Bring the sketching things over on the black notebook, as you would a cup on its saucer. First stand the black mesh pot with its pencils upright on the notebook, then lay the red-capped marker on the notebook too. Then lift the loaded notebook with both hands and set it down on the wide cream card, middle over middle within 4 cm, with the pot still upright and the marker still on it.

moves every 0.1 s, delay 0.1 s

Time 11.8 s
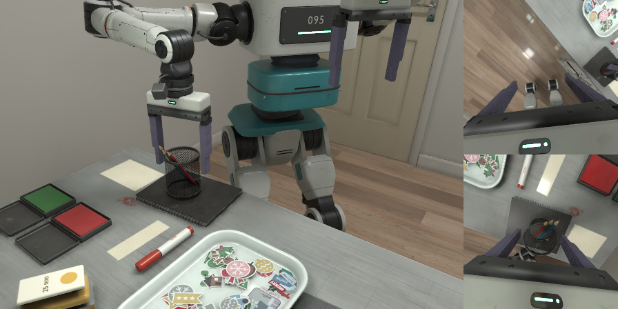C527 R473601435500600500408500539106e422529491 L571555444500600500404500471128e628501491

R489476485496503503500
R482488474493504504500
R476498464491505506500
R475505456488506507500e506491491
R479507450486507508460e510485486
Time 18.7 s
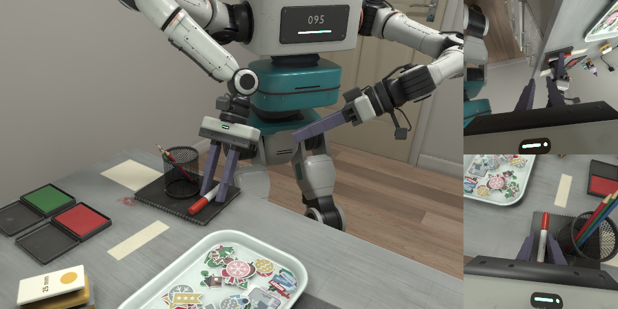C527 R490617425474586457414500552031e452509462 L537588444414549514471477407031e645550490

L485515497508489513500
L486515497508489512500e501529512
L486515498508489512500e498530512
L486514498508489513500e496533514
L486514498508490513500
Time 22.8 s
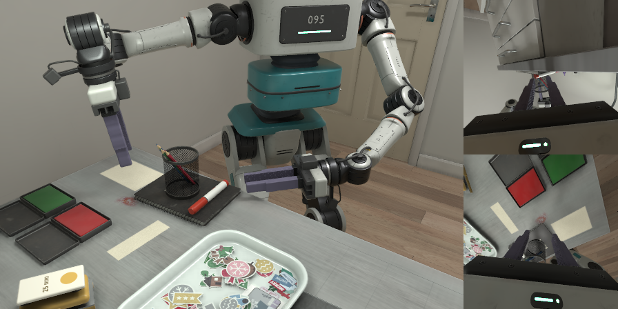C527 R444596430514599504476499597060e420551498 L509614438401510491510500400031e622588500

R501543499
R500531499
R500518500
R500508500
R500503500
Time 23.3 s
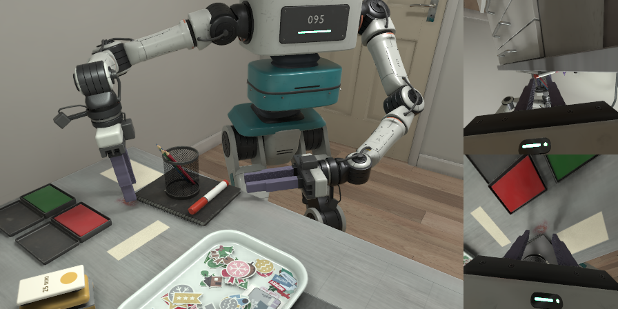C527 R444616430513599504476500597060e421557501 L509614438401510491510500400031e622588500

R500501500
hold
hold
R502504501 L496504500
R504509502 L492508500
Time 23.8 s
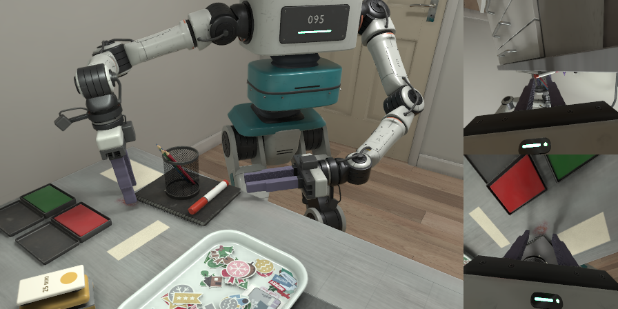C527 R444617430513599503476500597060e421557501 L509615438401510490510500400031e622588500

R504510502 L491510499
R504508502 L492508499
R505505502 L492505499
R507502502 L492502499
R508500502 L492501498
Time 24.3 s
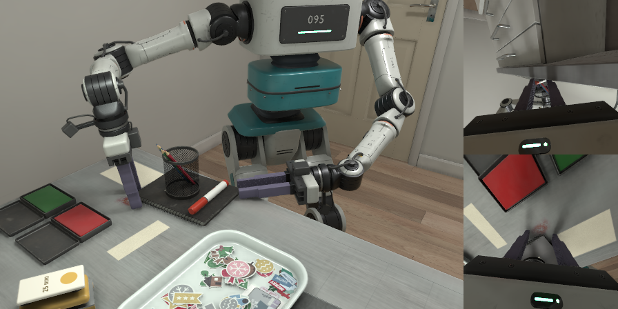C527 R446621431513599503476500597060e421559502 L505618437401509491509500400031e616589500

R507500501 L492500499
R508500501 L492500500
R510500500 L489499502500500500497
R511499500 L488499503500501500509
R512498499 L487498505
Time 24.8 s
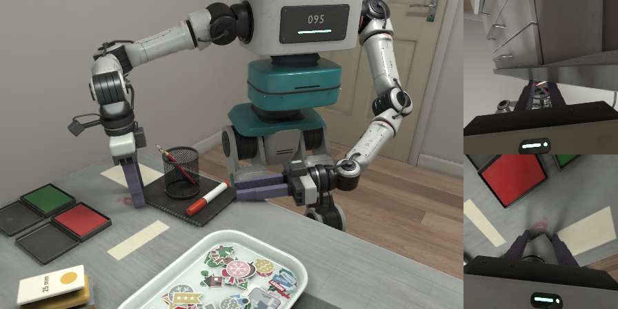C527 R448621432510599504475499597062e421559502 L503619435401510488512500401032e614589500

R512494499 L487494505
R511490499 L486490506
R511486500 L486484507
R511485500 L486481508
R511486499 L486482508
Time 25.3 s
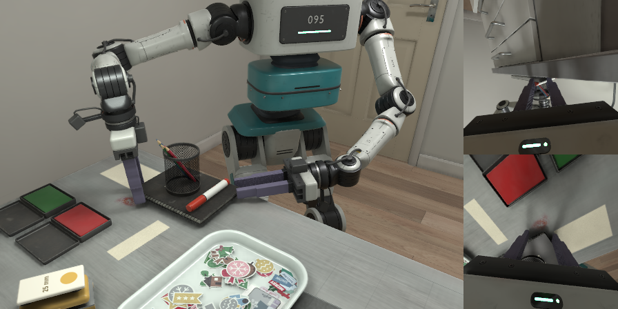C527 R448618432509599504476498597062e421558501 L504616435401511487513500401033e616588499

R511487499 L486484508
R511491500 L486489508
L486493508
hold
hold
R508497501 L483493510
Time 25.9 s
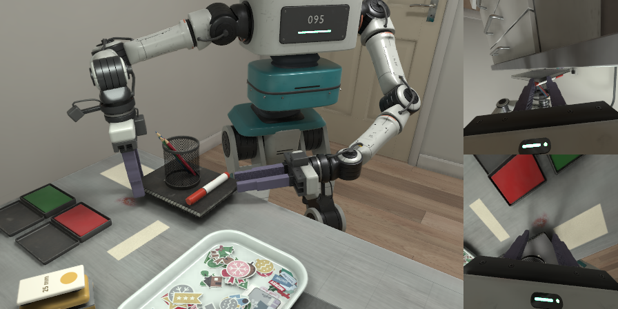C527 R448614432509599504476498597062e421556501 L504612435401511487513500401033e618587498

R504495504499499495500 L480491513500503502500
R499491508 L475488519500502502500
R494489512500498495500e499508513 L469486524500501501500
R488488516500497495500e497503516 L463485530499501501500
R484490521500497495500e497504521 L459485534499501502500
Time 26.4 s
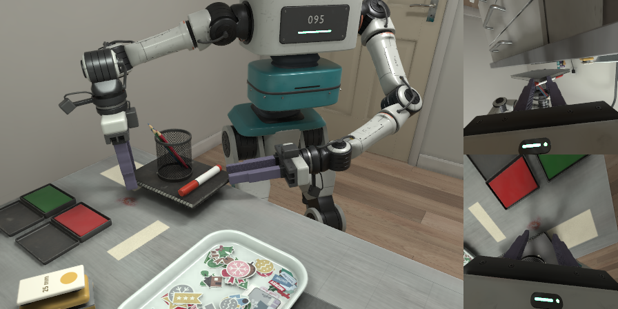C527 R442610436509599504474499596062e420559504 L498609440402511484516500401033e620587499

R481495523500497496500e497503523 L456491536500500502500
R480501523500496496500e497501525 L455497537500500501500
R480506523500496496500e499504524 L455502537500501501500
R481508523501496495500e501507522 L455504536499501502500
R483509522501497495500e502508519 L457504534499500502500
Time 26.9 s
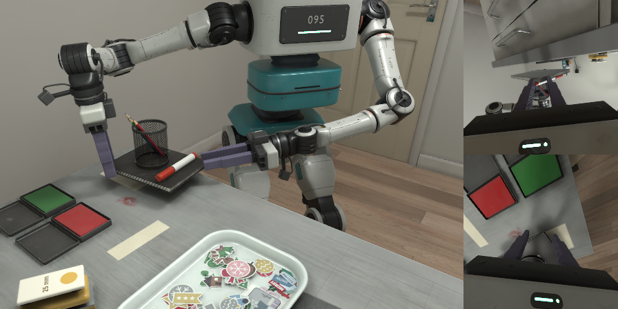C527 R426611447509600504467499595062e419560517 L481609455403511478522500402033e616589500

R486509520501497496500 L460504532500500501500
R491509516500497496500 L465503527
R497510512 L472504521500503502500
R504512507 L479507513
R509515504501500495500 L484509509
